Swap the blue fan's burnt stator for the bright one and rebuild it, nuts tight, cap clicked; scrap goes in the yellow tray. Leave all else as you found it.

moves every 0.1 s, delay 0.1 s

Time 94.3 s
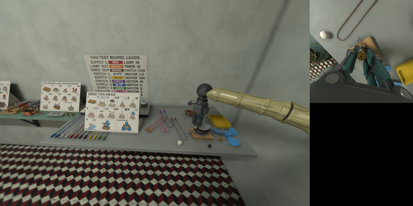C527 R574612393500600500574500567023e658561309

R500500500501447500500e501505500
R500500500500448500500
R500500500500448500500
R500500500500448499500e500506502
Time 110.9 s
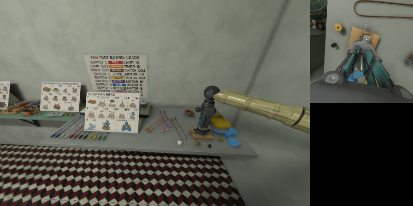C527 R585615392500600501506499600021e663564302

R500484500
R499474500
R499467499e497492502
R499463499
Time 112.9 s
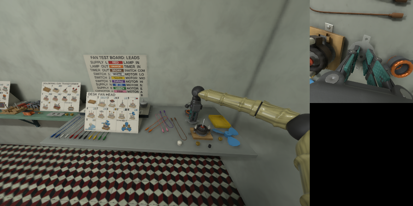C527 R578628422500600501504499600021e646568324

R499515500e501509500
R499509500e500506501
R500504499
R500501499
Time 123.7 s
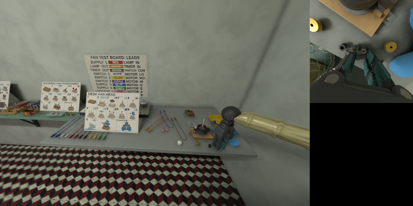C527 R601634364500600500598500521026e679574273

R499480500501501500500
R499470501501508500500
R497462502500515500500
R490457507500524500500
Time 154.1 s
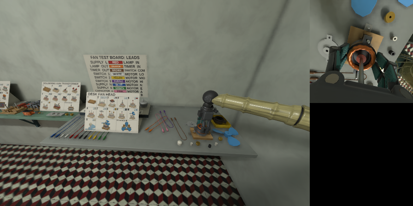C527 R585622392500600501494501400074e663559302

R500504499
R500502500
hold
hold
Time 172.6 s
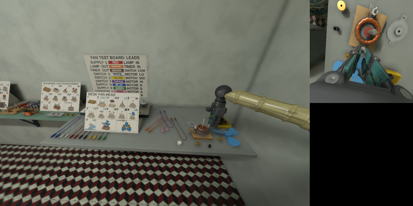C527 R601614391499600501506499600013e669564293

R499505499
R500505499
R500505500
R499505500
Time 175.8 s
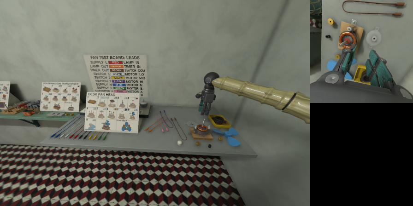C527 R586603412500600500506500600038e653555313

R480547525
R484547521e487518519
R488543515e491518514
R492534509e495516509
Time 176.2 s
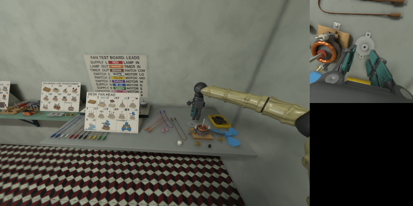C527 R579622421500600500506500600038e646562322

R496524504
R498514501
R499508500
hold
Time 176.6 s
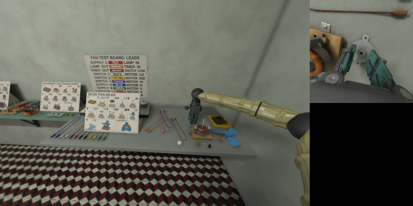C527 R578629422500600501506499600038e646565324

hold
hold
R499506500
R499513500
R500514500
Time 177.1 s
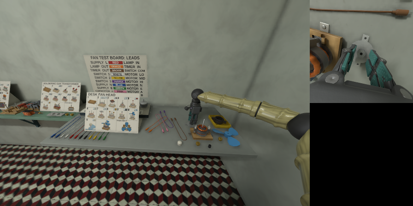C527 R578631422500600501506499600038e646566324

R500509500
R500504499
hold
R499500500500499500462
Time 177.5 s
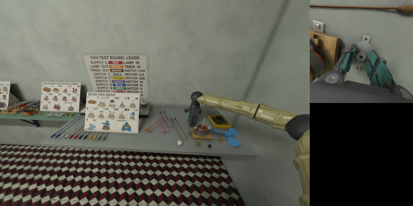C527 R578635422500600501506499600038e646567324

hold
R500500500500500500500
R500501499
hold
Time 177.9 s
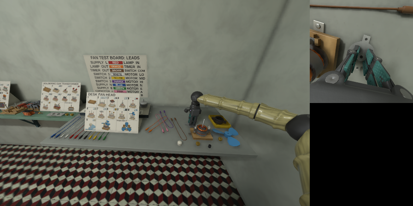C527 R578635422500600501506499600021e646567324

hold
R500495500
R500488500
R499477500
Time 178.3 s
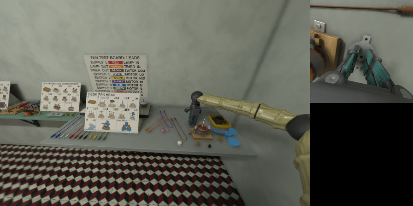C527 R578633422500600501506499600021e646566324

R499469499
R499463498
R500460496
R502455491
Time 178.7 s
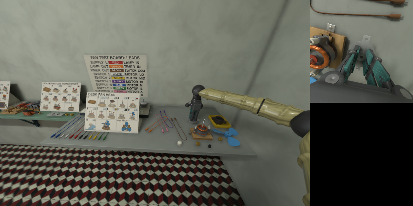C527 R578618421500600501506499600021e646560322

R503453485500501500500e507484488
R505454478e511487484
R507458472
R508463466
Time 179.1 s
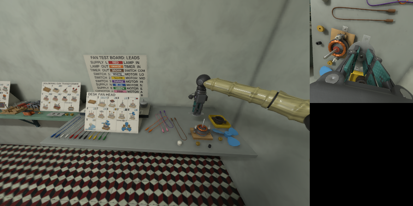C527 R580599412500600502506498600021e650553315

R509471461499501500500
R510484460
R509496463
R506509474
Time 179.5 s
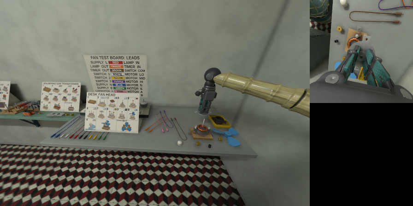C527 R584591396500600502507498600021e659551304

R503516486
R500516494
R499509498
R499503499
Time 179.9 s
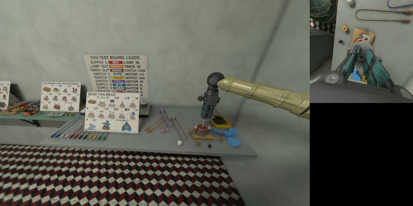C527 R585596392500600501507499600021e662554301

hold
hold
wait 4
R499500500500501500500
R499502500e500504502
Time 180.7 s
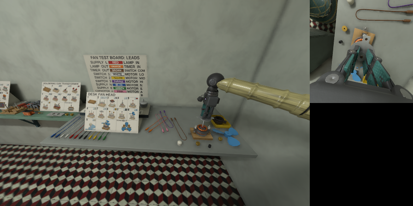C527 R585597392500600501507499600021e662554301

R499503500
R499505500
R499505500
R499505500
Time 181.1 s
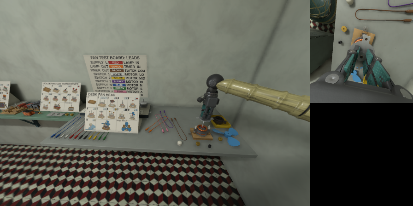C527 R585599392500600501508499600021e662556302

R500505500
R500505500
R500505499
R499505499
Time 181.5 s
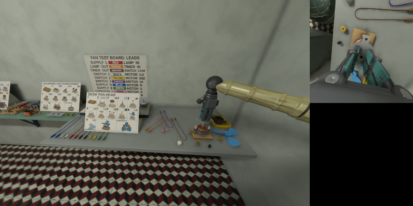C527 R585601392500600501508499600021e662556302

R499505500
R500505500
R500505500
R499505500
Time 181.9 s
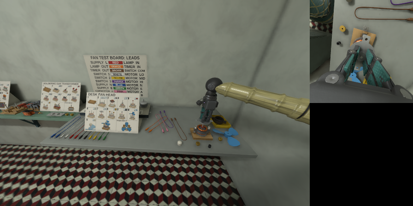C527 R585604392500600501508499600021e662557301

R499505500
R499505499
R500505499
R500505500
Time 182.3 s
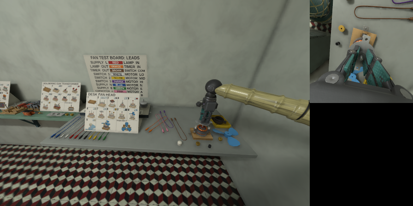C527 R585606392500600501508499600021e663558301

R499505500
R499505500
R499505499
R500505499
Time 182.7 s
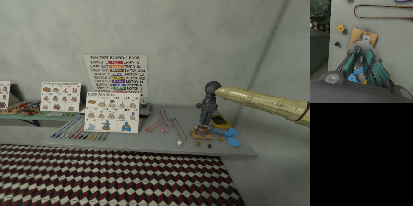C527 R585609392500600501508499600021e663559301

R500505500
R499505500
R499505500
R499505500
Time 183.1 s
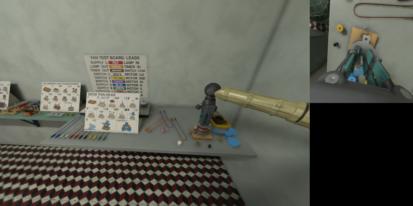C527 R585611392500600501508499600021e663559301

R500506500
R500506499
R499505499
R499504500
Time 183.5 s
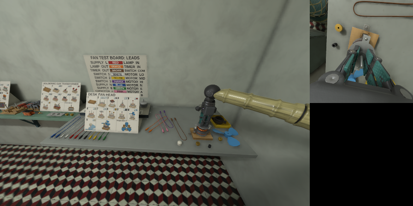C527 R585614392500600501508499600021e663560301

R499505500
R499505500
hold
R500501500
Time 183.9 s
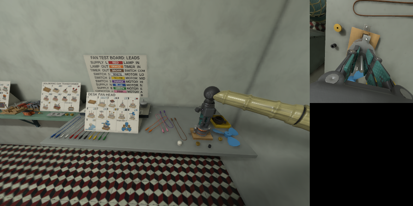C527 R585616392500600501508499600021e663561302

hold
hold
R500500500
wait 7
R499500500500500500517
hold
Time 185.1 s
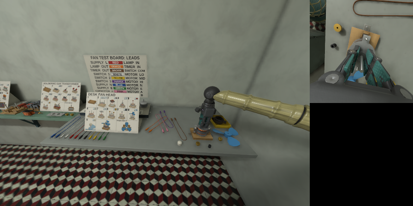C527 R585616392500600501508499600025e663561302

hold
hold
R500498500
R500493500
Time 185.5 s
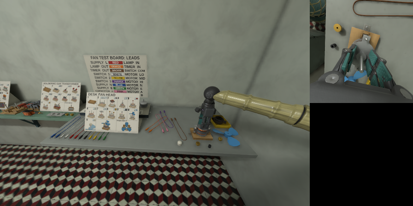C527 R585616392500600501508499600038e663561302

R499486500
R499476499
R499468499
R499464500
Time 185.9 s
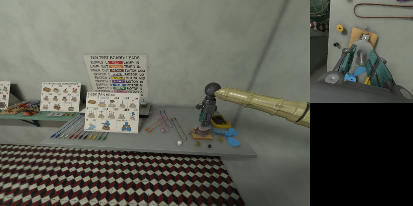C527 R585608392499600501508499600038e663559301

R498467498500498500494
R495475492500490500500
R491484484499480500500
R485497475499468499500e504504496
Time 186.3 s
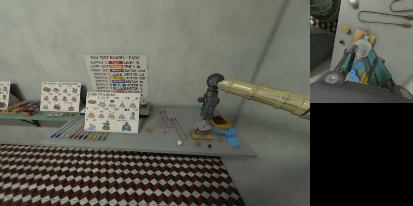C527 R584596390499600501498499600032e662554301

R480510468500459499500e507511494
R479523467500456500500
R481532469500455500500
R484539475499455500500
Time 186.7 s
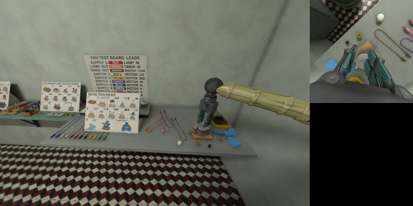C527 R575604375500600501435499576032e665558298

R488542481499455500500
R492541487499455501500
R495537492500457501500e503519500
R497529496500466500500
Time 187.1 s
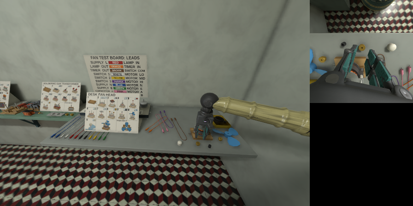C527 R572619370500600500404500527032e667563297

R499522498500476500500
R499513499500487500500
R499507499
hold
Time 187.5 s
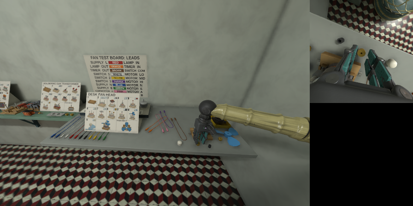C527 R571628369500600501400500497032e667568298

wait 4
R500500500
hold
hold
hold
R499505500
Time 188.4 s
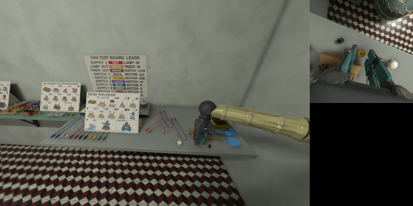C527 R571628369500600501400500497032e667568297

R499511500
R500512500
R500508500
R499503500
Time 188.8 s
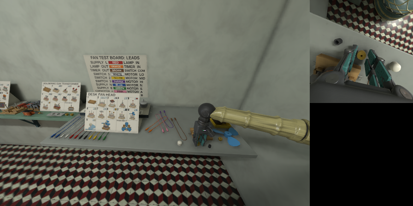C527 R571632369500600500400500497032e667569298

R499501500
hold
R500499499500500500484
hold
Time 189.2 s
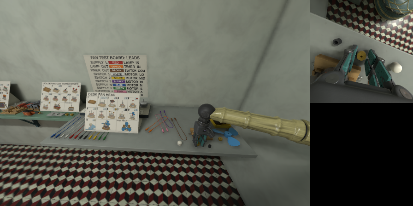C527 R571633369500600500400500497030e667569298

hold
R499500500
hold
R499500500500500500492
hold
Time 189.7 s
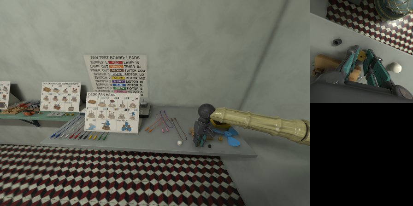C527 R571633369500600500400500497022e667569298

hold
R500500500
R500499500
R500497500
R499493500
R499487500
R500480501500499500500
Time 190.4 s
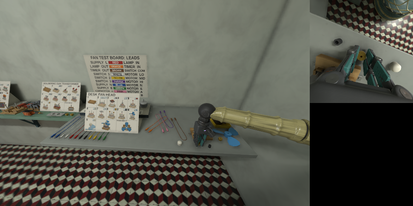C527 R571631369500600500400500497022e667569298

R500469505500495500500e498491501
R501460512500490500500e495489505
R502457524500485500500e490487512
R502460534500480500500
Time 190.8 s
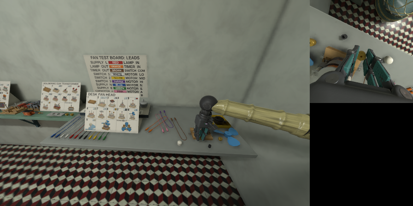C527 R572617373499600501401499487022e665564300

R503469540500478499500
R504479540501478499500
R503494532501482500500
R502505522501487500500
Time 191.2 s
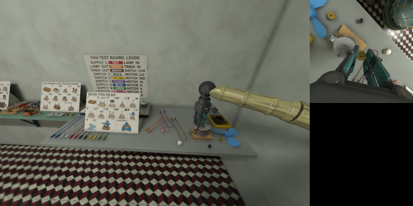C527 R573605387499600500408500460022e660560306

R500510511501493499500
R499508504
R499504500
hold
